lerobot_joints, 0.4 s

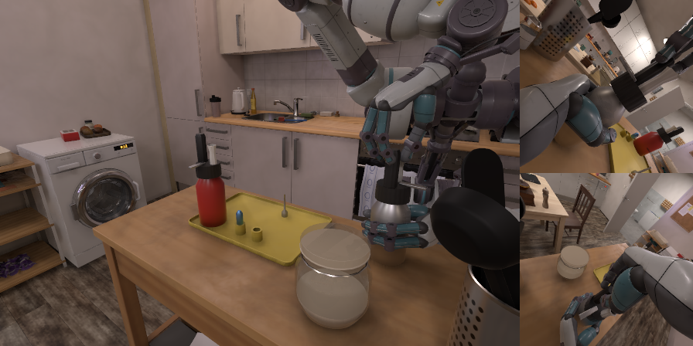R joints 2 145 47 127 105 -93 141, 570 -207 246, 2 1 -100, 31 -95 0, 16, tips 17 38 152, 30 70 153, 5 78 155. L joints 63 25 -61 128 2 -37 125, 549 -235 82, -2 -100 -8, -100 2 1, 43, tips 21 -22 153, 31 -89 154, 6 -82 153. Torso joints 382. Base. Camera 1152 -271 409, -88 -33 -34, -34 94 -3
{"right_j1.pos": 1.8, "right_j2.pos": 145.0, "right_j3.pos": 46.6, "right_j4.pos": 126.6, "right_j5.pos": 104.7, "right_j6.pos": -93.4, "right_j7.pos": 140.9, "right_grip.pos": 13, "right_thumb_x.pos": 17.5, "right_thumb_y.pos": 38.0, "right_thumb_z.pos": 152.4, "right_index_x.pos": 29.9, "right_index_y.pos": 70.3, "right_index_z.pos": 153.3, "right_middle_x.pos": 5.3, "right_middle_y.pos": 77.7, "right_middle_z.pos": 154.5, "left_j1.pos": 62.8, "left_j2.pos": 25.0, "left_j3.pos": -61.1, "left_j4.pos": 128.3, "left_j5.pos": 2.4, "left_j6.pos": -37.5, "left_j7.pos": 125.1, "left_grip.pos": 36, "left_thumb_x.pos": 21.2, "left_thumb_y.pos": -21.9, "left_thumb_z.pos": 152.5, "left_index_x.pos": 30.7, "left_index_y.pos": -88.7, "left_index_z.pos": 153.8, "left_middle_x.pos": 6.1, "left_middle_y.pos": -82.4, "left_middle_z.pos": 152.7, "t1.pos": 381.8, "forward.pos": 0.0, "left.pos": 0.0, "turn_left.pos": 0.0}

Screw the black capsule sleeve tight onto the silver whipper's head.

{"right_j1.pos": -4.0, "right_j2.pos": 146.8, "right_j3.pos": 49.5, "right_j4.pos": 119.6, "right_j5.pos": 115.1, "right_j6.pos": -103.1, "right_j7.pos": 158.9, "right_grip.pos": 0, "right_thumb_x.pos": 24.0, "right_thumb_y.pos": 58.9, "right_thumb_z.pos": 146.5, "right_index_x.pos": 29.2, "right_index_y.pos": 61.0, "right_index_z.pos": 150.1, "right_middle_x.pos": 6.4, "right_middle_y.pos": 64.6, "right_middle_z.pos": 149.5, "left_j1.pos": 62.2, "left_j2.pos": 24.7, "left_j3.pos": -60.9, "left_j4.pos": 128.1, "left_j5.pos": 1.5, "left_j6.pos": -37.1, "left_j7.pos": 125.0, "left_grip.pos": 24, "left_thumb_x.pos": 20.0, "left_thumb_y.pos": -35.5, "left_thumb_z.pos": 151.2, "left_index_x.pos": 30.0, "left_index_y.pos": -78.6, "left_index_z.pos": 152.5, "left_middle_x.pos": 6.1, "left_middle_y.pos": -82.2, "left_middle_z.pos": 152.6, "t1.pos": 380.8, "forward.pos": 0.0, "left.pos": -0.1, "turn_left.pos": 0.0}
